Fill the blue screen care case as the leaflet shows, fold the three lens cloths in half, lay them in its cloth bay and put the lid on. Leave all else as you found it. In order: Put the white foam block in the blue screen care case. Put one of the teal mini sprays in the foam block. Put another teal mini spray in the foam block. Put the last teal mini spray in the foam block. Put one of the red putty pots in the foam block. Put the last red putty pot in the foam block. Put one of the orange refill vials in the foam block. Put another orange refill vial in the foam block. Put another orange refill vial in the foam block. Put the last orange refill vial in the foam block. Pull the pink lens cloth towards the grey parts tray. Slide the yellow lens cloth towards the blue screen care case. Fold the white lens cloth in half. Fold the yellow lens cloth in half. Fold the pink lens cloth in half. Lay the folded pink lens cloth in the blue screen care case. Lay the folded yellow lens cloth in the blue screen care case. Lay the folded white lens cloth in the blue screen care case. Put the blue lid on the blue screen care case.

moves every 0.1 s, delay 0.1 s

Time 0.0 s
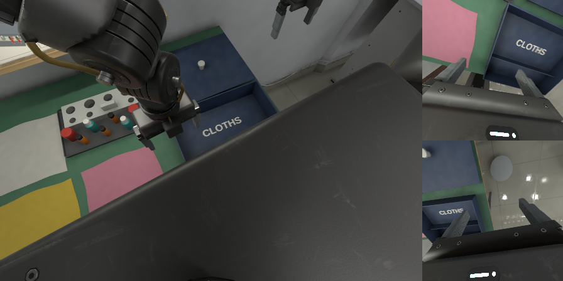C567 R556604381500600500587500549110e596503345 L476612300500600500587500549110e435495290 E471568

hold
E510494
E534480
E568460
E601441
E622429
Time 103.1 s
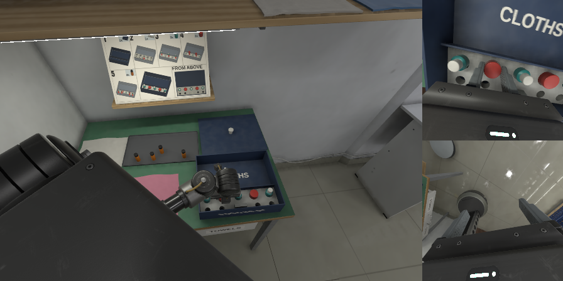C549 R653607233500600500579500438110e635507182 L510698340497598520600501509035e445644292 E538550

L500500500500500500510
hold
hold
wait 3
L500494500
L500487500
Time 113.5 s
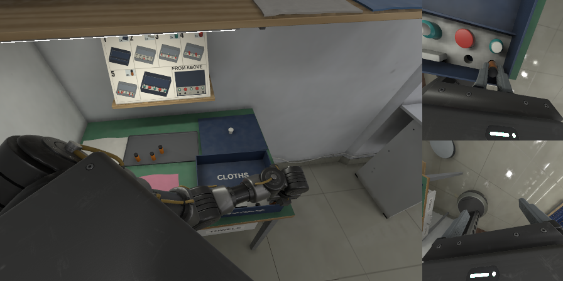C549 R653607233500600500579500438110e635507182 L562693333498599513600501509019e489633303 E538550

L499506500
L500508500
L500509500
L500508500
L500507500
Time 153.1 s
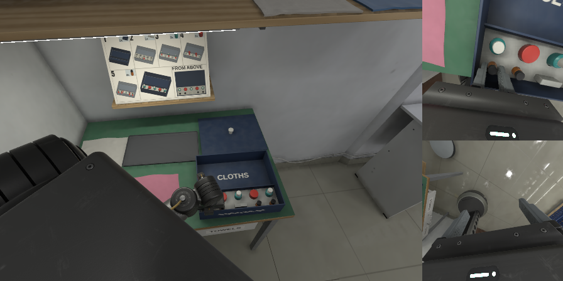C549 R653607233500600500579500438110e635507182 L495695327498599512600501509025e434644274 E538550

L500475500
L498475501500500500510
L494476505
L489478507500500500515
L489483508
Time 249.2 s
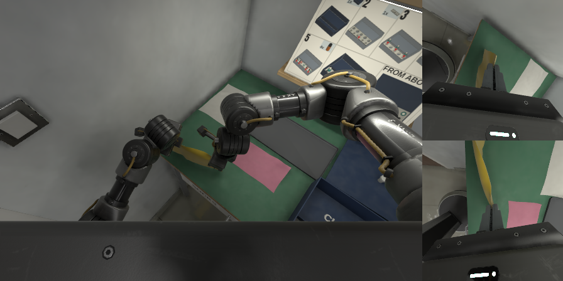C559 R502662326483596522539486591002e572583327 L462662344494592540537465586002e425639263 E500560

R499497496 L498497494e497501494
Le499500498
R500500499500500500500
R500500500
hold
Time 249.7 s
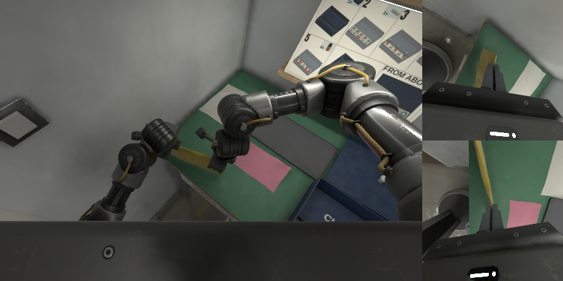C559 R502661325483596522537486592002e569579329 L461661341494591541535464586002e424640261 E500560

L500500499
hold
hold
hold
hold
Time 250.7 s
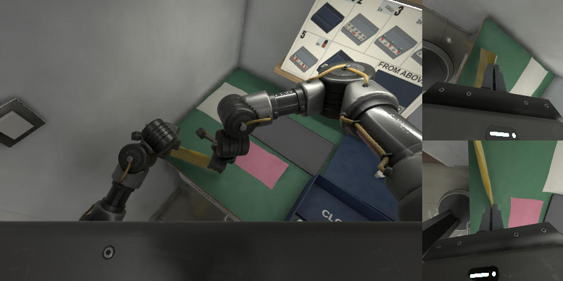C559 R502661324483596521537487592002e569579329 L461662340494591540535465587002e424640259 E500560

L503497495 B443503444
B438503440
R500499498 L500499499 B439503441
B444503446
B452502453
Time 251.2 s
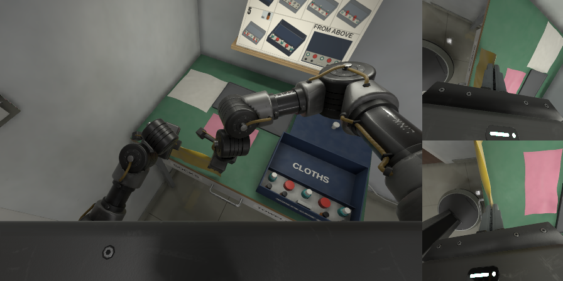C559 R502661325482596522537486592002e567579334 L461661342493591541535464586002e422640263 E500560

B465501466
B480501482
R498501503 L499502503
L497503504499500499500
hold
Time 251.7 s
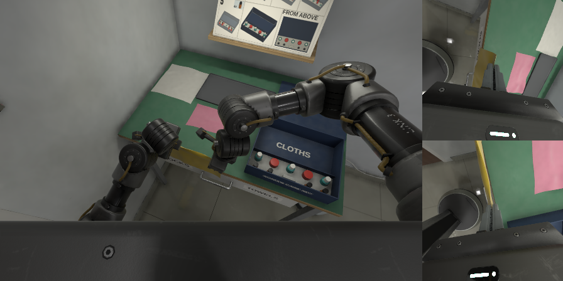C559 R501661325482596522537486592002e569579329 L461661342494591541535464586002e423640262 E500560

hold
R501499498 L502498497
hold
hold
hold
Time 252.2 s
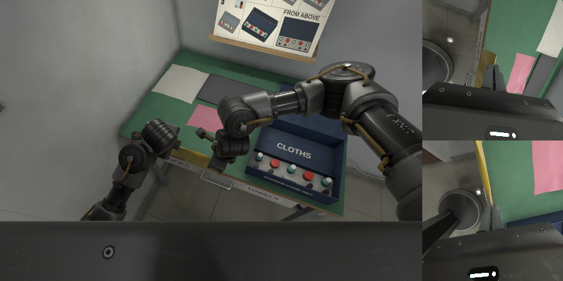C559 R501661325483596522537486592002e569579329 L461661342494591540535464586002e424640261 E500560

hold
hold
hold
hold
hold
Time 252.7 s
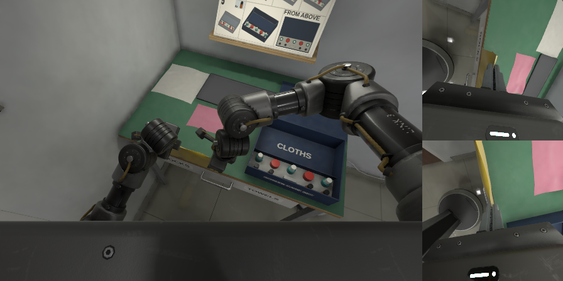C559 R502661325483596522537486592002e569579329 L461661341494591540535464586002e424640261 E500560

hold
hold
hold
hold
hold
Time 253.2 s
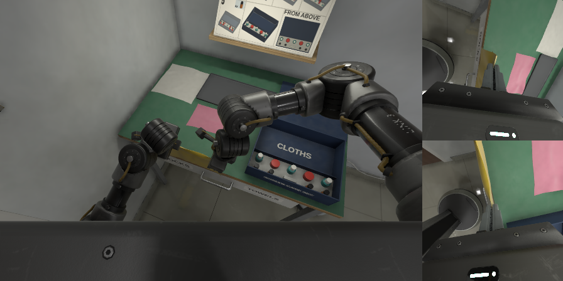C559 R502661325483596522537486592002e569579329 L461661341494591540535464586002e424640260 E500560

hold
hold
hold
hold
hold
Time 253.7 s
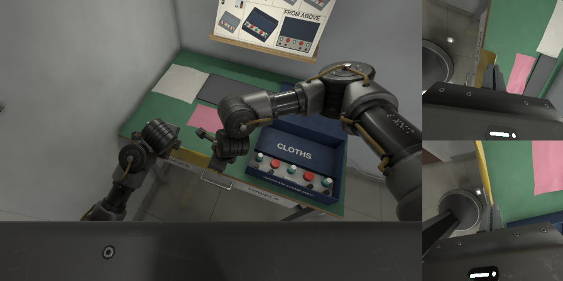C559 R502661325483596522537486592002e569579329 L461661341494591540535464586002e424640260 E500560

hold
R500505501 L500505501499500501500
R501511503499500500500 L501512502497500501500
R502518505 L502518505495500502500
R504521509499500501500 L503521508494500502500
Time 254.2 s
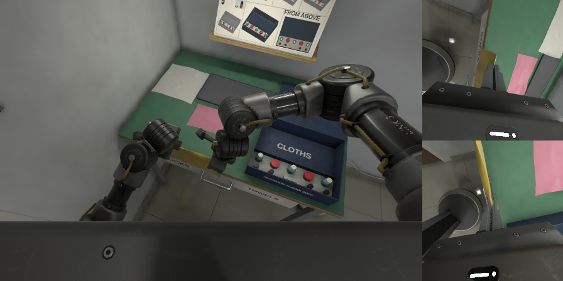C559 R502664326483596521537487592002e570580328 L461664342493592538535466587002e424640261 E500560

R505521512499500501500 L505521513494500503500
R507519517499500501500 L506519516495500502500
R507516519 L507516519496500502500
R508515520499500501500 L508515520497500502500
R507514520499500501500 L508514520497500502500
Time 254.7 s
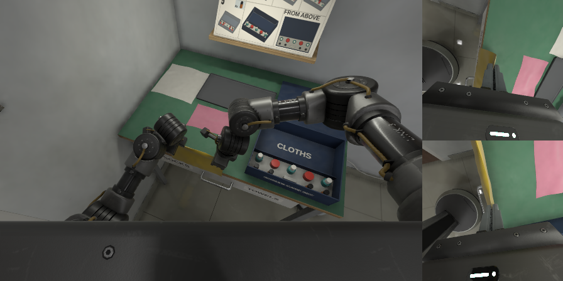C559 R504673332482596519537489592002e575586326 L464673349490595530536476590002e427638268 E500560

R508514520 L508514520497500501500
R507514519499500500500 L508514519496500501500
R508514519499500500500 L508514520496500502500
R508515520499500501500 L508514520497500502500
R508515521499500501500e501501499 L507514520497500502500
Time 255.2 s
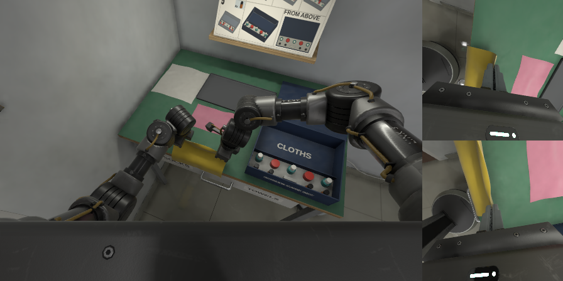C559 R508680342481597517537491592002e577588324 L468680358486596524537482591002e432634280 E500560

R508514520 L508514519497500501500
R508514520499500500500 L509513520497500501500
R508514519 L508514520497500501500
R508514520 L508513520496500502500
R507512519 L508513520496500502500
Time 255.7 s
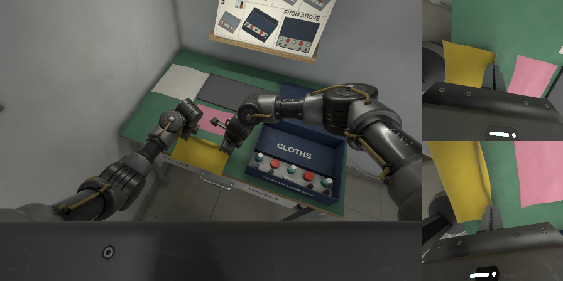C559 R512687351481597516537493592002e577589324 L471687368484597519537488592002e438628291 E500560

R507511519500500501500 L508511519497500501500
R506509516 L506509516498500501500
R506507512 L505505512
R503503507
L501501502
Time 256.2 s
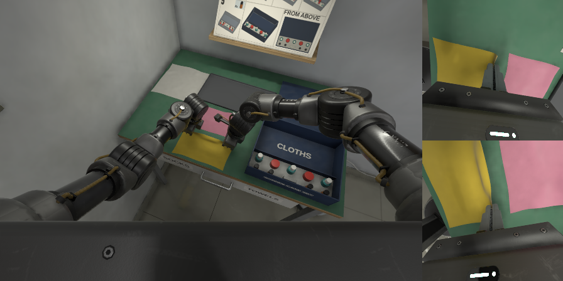C559 R515691359480597515537493593002e575591323 L474692375482597515537493593002e446618302 E500560

L500500500500500500500
hold
hold
hold
R501501501500500500519 L500501501500500500519
R501501502500500500528 L501501502500500500528
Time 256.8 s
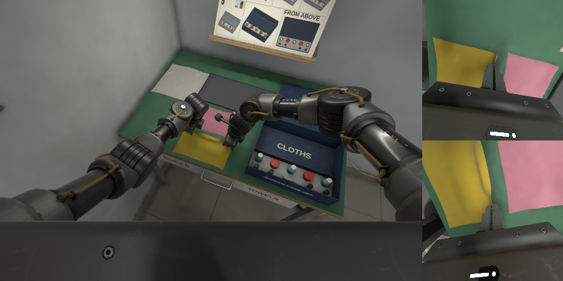C559 R515691359480597515537493593002e575591323 L475692376482597515537493593002e447617303 E500560

R502501504 L501500504
R501499505500500500519 L502499505500500500534
R502498504 L502497505
R501495503500500500503 L502495503500500500509
R501490501 L501490501
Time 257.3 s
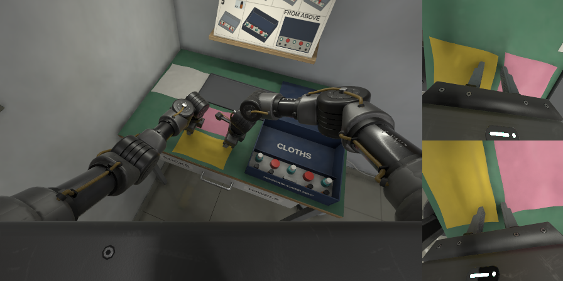C559 R516691361480597515537493593036e574591323 L475692377482597515537493593036e449615305 E500560

R499484500 L500485499
R499481497 L498481497
R498480494500500500503 L497480494500500500503
R497478492e507485506 L497478493
R496476491 L497477491
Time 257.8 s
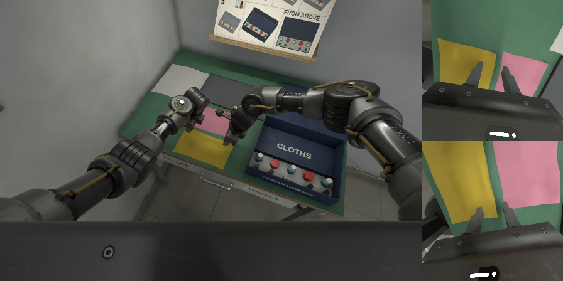C559 R516685360480597516537493593042e577587324 L475685377482597515537493593042e447618303 E500560

R497479492 L497479493
R498485494 L497485494
R499492497 L498491497
hold
R500499500
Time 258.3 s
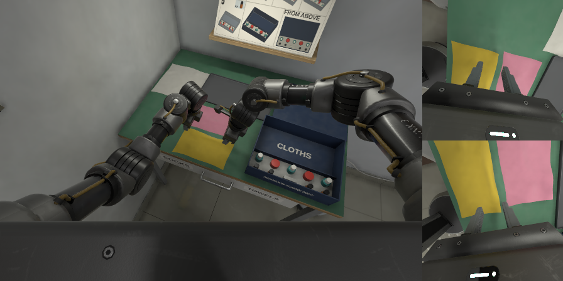C559 R514676357480597516537493592042e580582326 L474676374482597515537493592042e444621299 E500560

hold
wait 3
L501500500
hold
L501500500
hold
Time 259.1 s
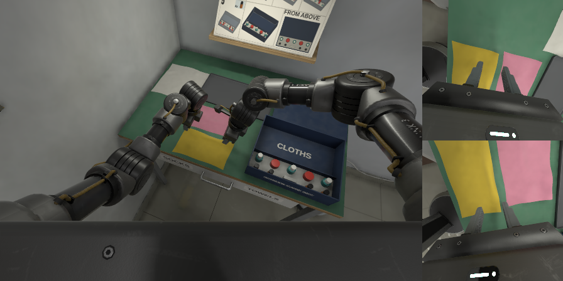C559 R514676357480597515537493593042e580582326 L474676374482597515537493593042e445621299 E500560

hold
B503500502
B513500507
B528500513
B542500514
B553500516
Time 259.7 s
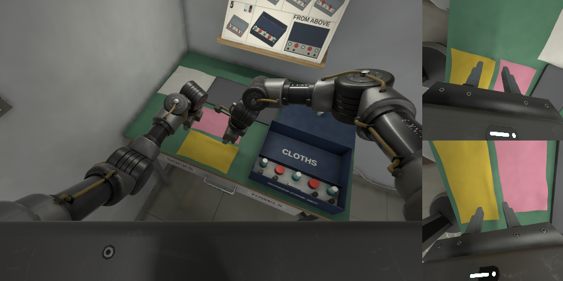C559 R514675358480597516537492593042e580582326 L474675375482597515537493592042e445621300 E500560

B559500521
R500501501 B562500524
B559500524
B553500523
B542499519
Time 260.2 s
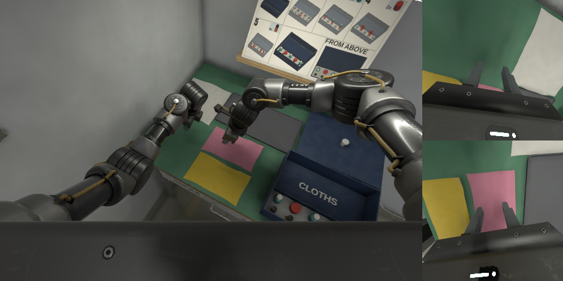C559 R514676357480597515537493593042e580582322 L474676374482597514537493593042e445621297 E500560

B529499513
B515499507
hold
hold
hold
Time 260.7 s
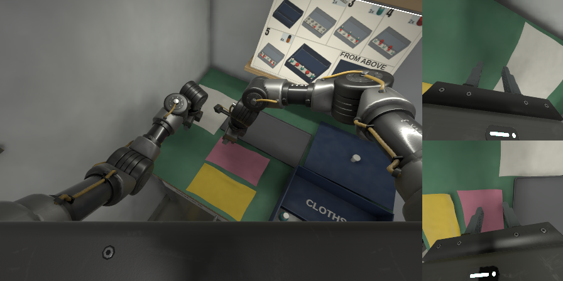C559 R514676357480597515537493593042e579582326 L474676374482597514537493593042e444621299 E500560

hold
hold
hold
hold
hold
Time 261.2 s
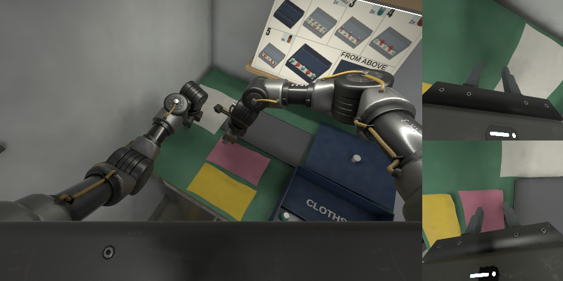C559 R514676357480597515537493593042e580582326 L474676373482597514537493593042e445621299 E500560

L500500500501498499503 B500500500
L500501503501497497507
L501502505502494495500
L502502506503492494505
L503503507504490492500
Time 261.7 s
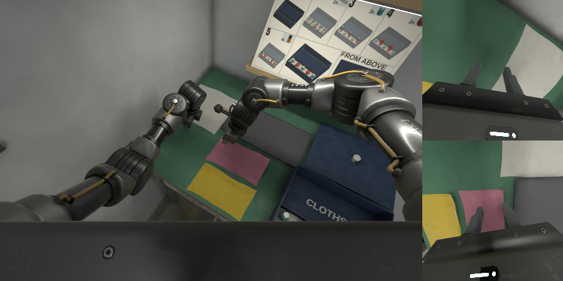C559 R514676357480597515537493593042e580582326 L474676375485598515532490594054e445621299 E500560

L502503508504488491506
L502503510504487490500
L503503511505487490506
L503503511505486490500
L502503510505486490506
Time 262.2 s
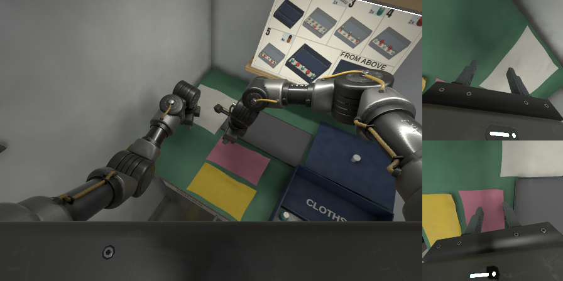C559 R514676357480597515537493593042e580582326 L475678379496598520510480598066e446622298 E500560

L502502510505486489500
L502503510505487489506
L503503510505487490500
L503504510505486490506
L503504510505486490500
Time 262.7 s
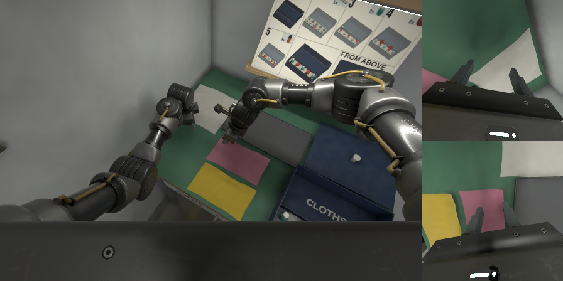C559 R514676357480597515537493593042e580582326 L477679384508596528485474595083e448623295 E500560

L502504509505487490504
L503504508503488491500
L503505507501489492503
L503505508500490492500
L502505507499490492503
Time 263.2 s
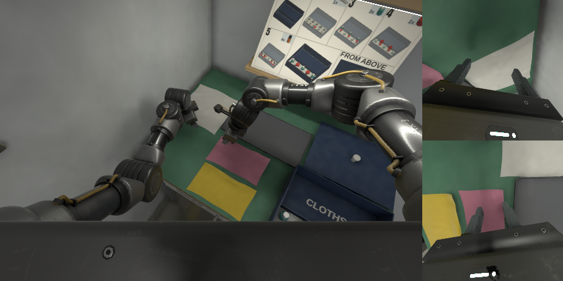C559 R514676357480597515537493593042e580582326 L478682388515593534461474588091e451624294 E500560

L503505507499489491500
L503505506498489492503
L503506506499489492500
L503505506499490492504
L503507505499490492500
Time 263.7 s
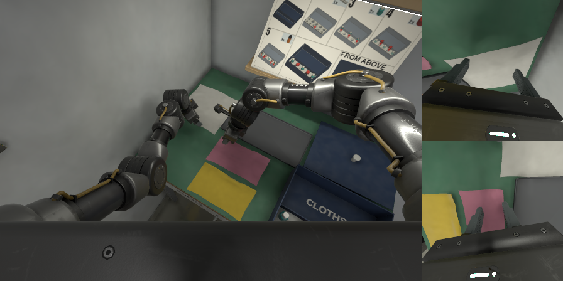C559 R514676357480597515537493593042e580582326 L479684391522591536444482581101e454621296 E500560

L503506506498490492503
L503506506498490492500
L503505506498490492503
L503506505499490492500
L503506505499490492500
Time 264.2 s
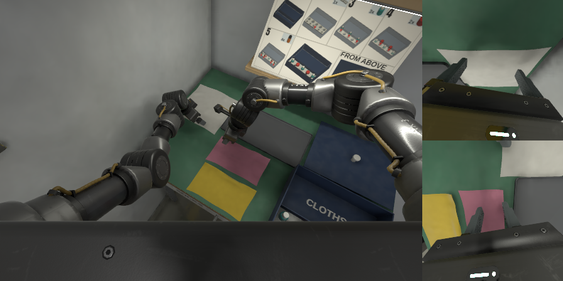C559 R514676357480597515537493593042e580582326 L481687394528589537429493570107e456618299 E500560

L502505504499492494500
L501504503499494496500
L501504502500497498500
L501505501
L500506501
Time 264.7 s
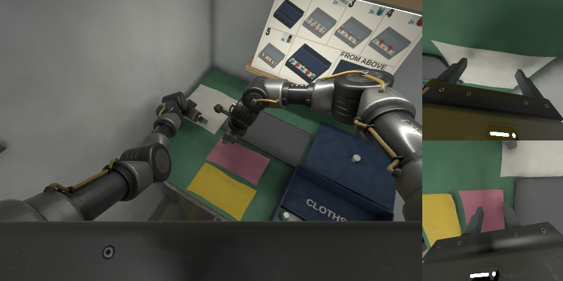C559 R514676357480597515537493593042e580582326 L482690396531587539422500563107e457616301 E500560

L500507501
L500508501
L500507500
L499505500
hold
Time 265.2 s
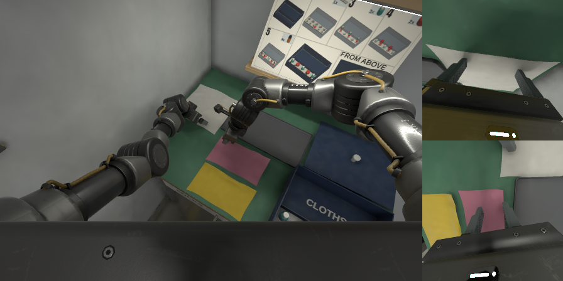C559 R514676357480597515537493593042e580582326 L482693396531587539422499563107e456614304 E500560

hold
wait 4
L499501500
L499501500500500500500
hold
hold
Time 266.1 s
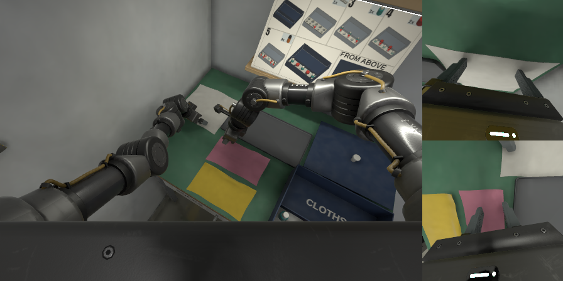C559 R514676357480597515537493593042e580582326 L481693396531586539422500563107e455614305 E500560

Le495501501
hold
Le491502501
L498501497
L495501492499500501500
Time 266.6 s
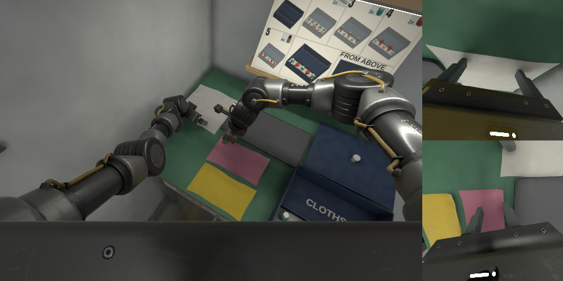C559 R514676357480597515537493593042e580582326 L481694396531587539422500563107e453614305 E500560

L492501486498500501500
L490501481498500502500
L488501478498500502500
L488501477498500502500e497520475
L488501480498500502500e496516479
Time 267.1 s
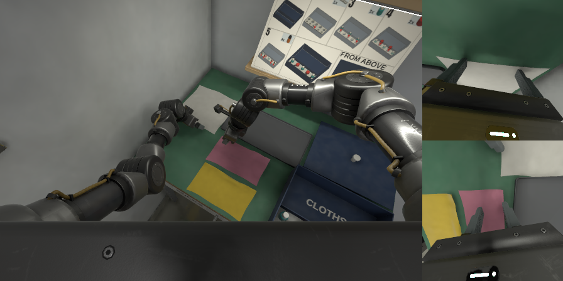C559 R514676357480597515537493593042e580582326 L477694389529588537422500562107e453622296 E500560

L490501483498500502500e497513483
L494500488
L497500494
hold
L500500500
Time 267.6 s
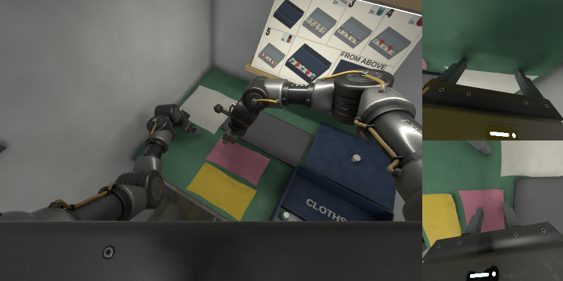C559 R514676357480597515537493593042e580582326 L474694383527589535422499562107e452627288 E500560

hold
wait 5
L500497500500502501500
L501495500500504502495
L501491500501507503500
L501490499501509504496
